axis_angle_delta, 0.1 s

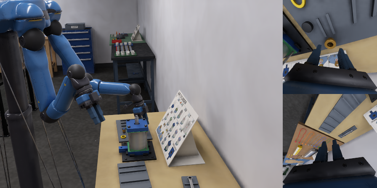R 382 -469 332, 39 -33 -86, 64 77 -1, 19. L 601 29 71, 22 -12 -97, 47 88 0, 52. Base. Camera 504 -1656 843, 5 95 -32, 100 -6 -3

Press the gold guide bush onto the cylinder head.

right position: 0.0 0.0 0.0
left position: 0.2 -0.1 -2.1; rotation: -0.59 -0.80 -0.03 0.5
base: 0.0 0.0 0.0
